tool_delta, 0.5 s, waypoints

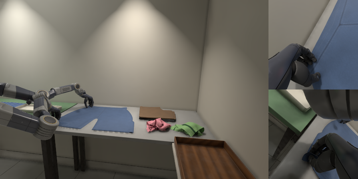R -594 464 1025, 0 100 0, 6 0 100, 3, tips 16 43 120, 21 61 124, 4 62 124, -12 61 122, -28 63 109. L -426 462 1372, 1 100 1, -69 1 -72, 30, tips 15 -25 124, 21 -71 126, 4 -70 126, -13 -70 121, -28 -72 109. Base. Camera 1259, 0 21 98, 100 -2 0

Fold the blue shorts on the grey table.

R500500501500500500497t503524488i499481493m501490497r500495500l500496500 L500501499500500500512t500507500i500491499m499492500r500494500l500494500 B500500500
